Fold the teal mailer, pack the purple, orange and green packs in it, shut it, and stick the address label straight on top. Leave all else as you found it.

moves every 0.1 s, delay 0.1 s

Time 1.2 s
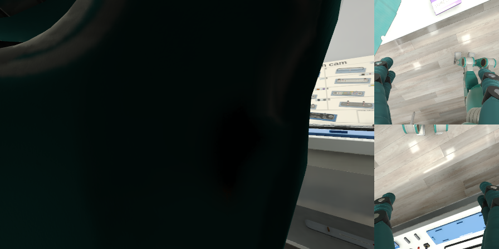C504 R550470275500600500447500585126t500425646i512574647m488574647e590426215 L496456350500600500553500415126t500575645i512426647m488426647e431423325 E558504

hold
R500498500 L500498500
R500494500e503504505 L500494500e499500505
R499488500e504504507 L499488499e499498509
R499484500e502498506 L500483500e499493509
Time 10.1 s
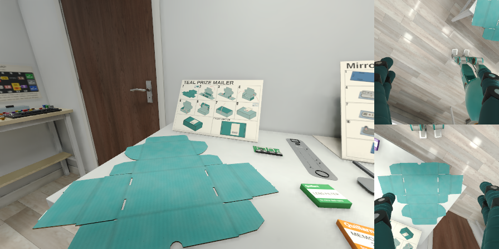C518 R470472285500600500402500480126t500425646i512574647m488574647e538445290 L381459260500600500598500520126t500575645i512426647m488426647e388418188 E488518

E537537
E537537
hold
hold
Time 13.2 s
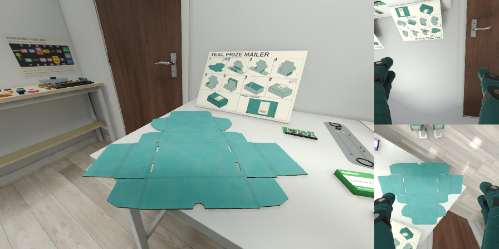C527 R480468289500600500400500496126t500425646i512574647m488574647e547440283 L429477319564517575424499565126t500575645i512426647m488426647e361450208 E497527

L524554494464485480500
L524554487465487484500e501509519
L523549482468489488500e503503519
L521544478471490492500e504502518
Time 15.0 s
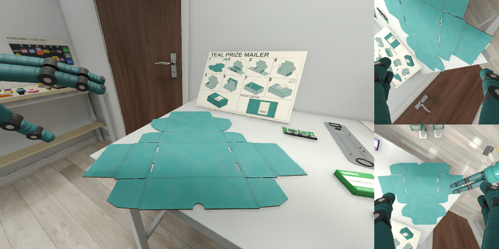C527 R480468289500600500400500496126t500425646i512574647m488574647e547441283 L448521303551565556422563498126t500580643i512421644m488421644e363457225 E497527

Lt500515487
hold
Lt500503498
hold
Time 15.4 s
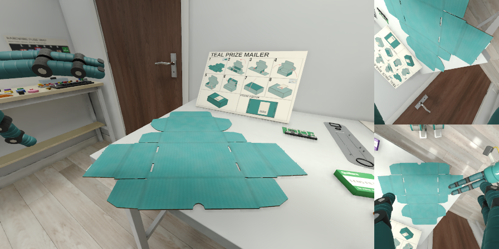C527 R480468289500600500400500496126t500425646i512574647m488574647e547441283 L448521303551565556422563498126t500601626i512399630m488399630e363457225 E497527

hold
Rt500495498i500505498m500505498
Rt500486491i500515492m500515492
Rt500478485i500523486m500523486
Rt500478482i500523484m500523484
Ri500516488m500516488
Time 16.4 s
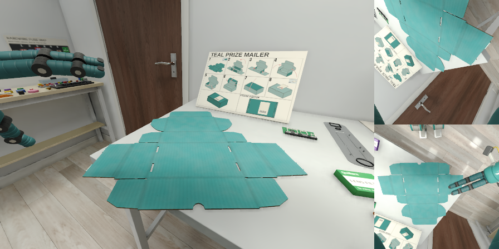C527 R480468289500600500400500496126t500398626i512601629m488601629e547441283 L448521303551565556422563498126t500602626i512399629m488399629e363457225 E497527

R507514507501500500500t500512510i500487508m500487508e514497501 L508509494494498502500t500488510i500513508m500513508
R513525513502500500500t500512510i500487508m500487508e522495501 L517516489489498503500t500488510i500513509m500513509
R518533518502500500500t500512510i500488508m500488508e528495500 L524522486484497504500t500485511i500512508m500512508
R522540521502501500500t500511508i500489508m500489508e528507503 L529530482479496506500t500487509i500511507m500511507
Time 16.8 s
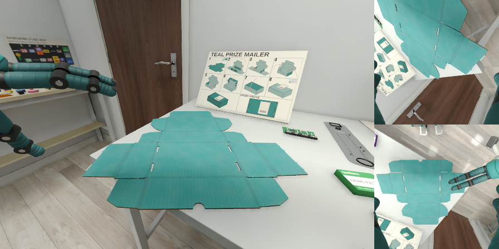C527 R484476293500600502400500496126t500409635i512590637m488590637e553439283 L453526299547573549420559489126t500592635i512410637m488410637e365459230 E497527

R522541521502501500500t500512508i500488508m500488508e525518505 L531532481478495507500t500487508i500514508m500514508
R522542521502500500500t500513507i500487507m500487507e523522505 L530530482479495506500t500488506i500513506m500513506
R522542522503500499500t500511504i500486504m500486504 L526527483481496505500t500490503i500511504m500511504
R522542522503501499500t500509502i500487502m500487502 L518520487486497504500t500493502i500509502m500509502
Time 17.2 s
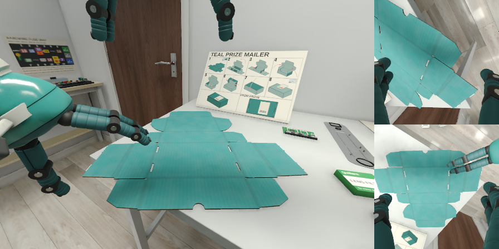C527 R494494302501600505400501497126t500423644i512576645m488576645e564445285 L465540290537589526417545466126t500576644i512425645m488425645e374467249 E497527

R521542521503501500500i500488501m500488501 L511512492492499503500t500496501i500514501m500514501
R521541521503500500500i500488500m500488500 L505505497496500501500t500497500i500513500m500513500
R522541521503500500500t500503500i500496500m500496500 L502502499t500495500i500512500m500512500
R522542521503501500500t500510500i500496500m500496500 Lt500490500i500512500m500512500
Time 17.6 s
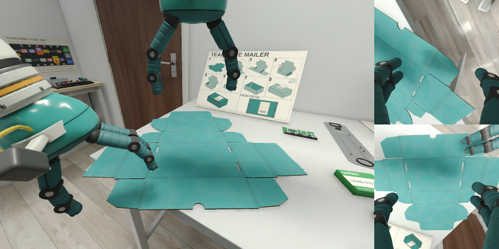C527 R503513311502600509400502498113t500430645i512560647m488560647e572455286 L469545287534593516416537460112t500569646i512441647m488441647e381471257 E497527

R521542521503501500500t500511500i500497500m500497500 L500500500t500490500i500512500m500512500
R521541521t500505501i500497500m500497500 Lt500490500i500512500m500512500
R519537519502500499500t500511502i500488501m500488501 Lt500491500i500512500m500512500
R515528514502500499500t500502500i500499500m500499500 Lt500491500i500512500m500512500
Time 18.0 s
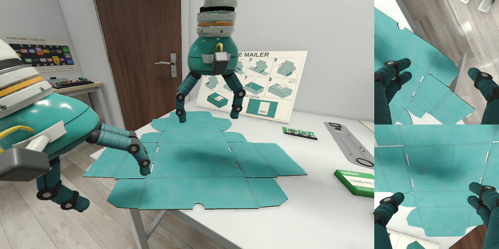C527 R513531320502599512400502499100t500440646i512557647m488557647e579466285 L469545287534593516416538460086t500557646i512454647m488454647e381471257 E497527

R509518509502500500500t500502499 Lt500491500i500512500m500512500
R504508505 Lt500490500i500512500m500512500
R501502501 Lt500490500i500512500m500512500
R500500500 Lt500490500i500510500m500510500
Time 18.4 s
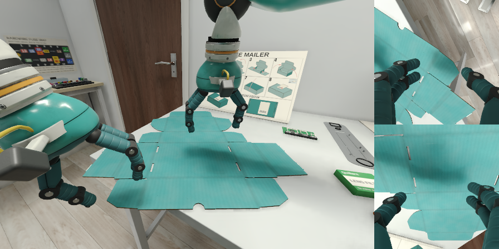C527 R516538324502599514400503499095t500443646i512555647m488555647e581470285 L469545287534593516416538460061t500546646i512468647m488468647e381471257 E497527

Lt500489500i500505500m500505500
Lt500488500i500504500m500504500
Lt500488500i500502500m500502500
Lt500497499i500503499m500503499
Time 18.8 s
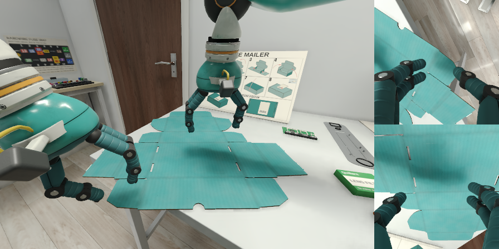C527 R516538324502599514400503499096t500443646i512556647m488556647e581470285 L469545287534593516416538460037t500531646i512477647m488477647e381471257 E497527

Lt500489497i500509498m500509498
R500503500 L502501500500498500500t500497499i500501500m500501500
R501510501 L505502499501495500500t500489498i500505499m500505499
R503520502 L510504498501491499500t500502501i500496501m500496501
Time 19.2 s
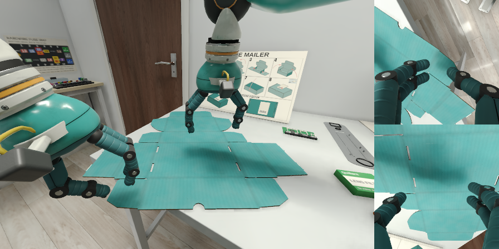C527 R516539324502599514400503499096t500443646i512556647m488556647e581471285 L470545287534593517417538458027t500524644i512481646m488481646e381471257 E497527

R505531504 L516506497502487498500t500501501i500496501m500496501
R506536504 L519507496502484497500
R505530503 L520507496502483497500e516520513
R503519502 L520507496503483497500e519521514
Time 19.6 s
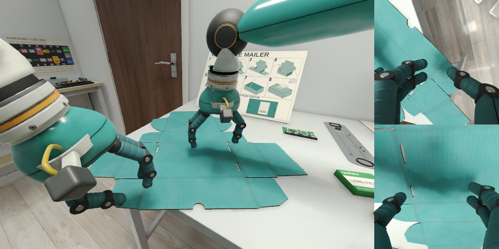C527 R519552325503599513400503499096t500443646i512556647m488556647e581477284 L477547286532591526428541444030t500524645i512478647m488478647e385477260 E497527

R501512501 L520507497503482498500e522525513
R500510500 L519506497502484498500e522525510
R500510500 L515505497502487498500e519519507
R500512499 L510505498501491498500e513514505
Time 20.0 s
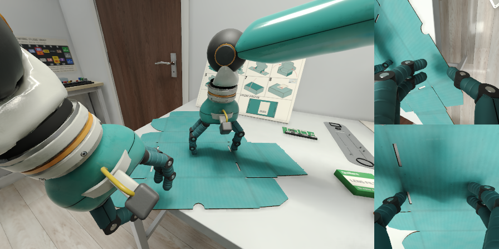C527 R519557326502599514400502499096t500443646i512556646m488556647e581481284 L485550285528589536445546430030t500524645i512477647m488477647e394487266 E497527

R501515499
R501517499 L501501501500499500500
hold
Ri500502502
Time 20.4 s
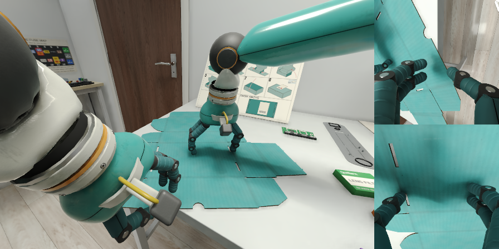C527 R518558327499599514400499499096t500442645i512554645m488556647e582482284 L487551285526588539450547427030t500524645i512477647m488477647e397491267 E497527

Ri500503502
Ri500504503
hold
Ri500505503
L499498503
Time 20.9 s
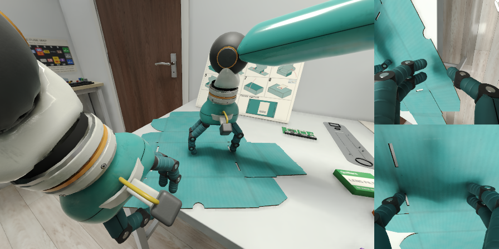C527 R518557327499599514400499499096t500442645i512554646m488556647e582482284 L487551285526588538450547427030t500524645i512477647m488477647e397491267 E497527

R502516499i500506502 L499498504
hold
Ri500507502
Rt500501501 L500499502
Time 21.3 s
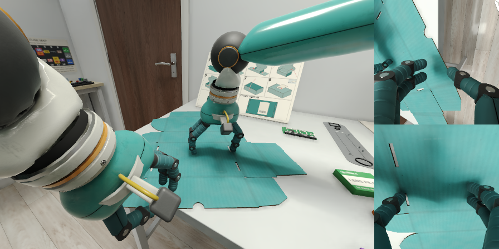C527 R518557327498599514400498499095t500443645i512554647m488556647e582482284 L487551285526588539450547427030t500524645i512477647m488477647e397490268 E497527

Ri500507501
Ri500508501 L500502502
Ri500508500 L499508502
L499513502
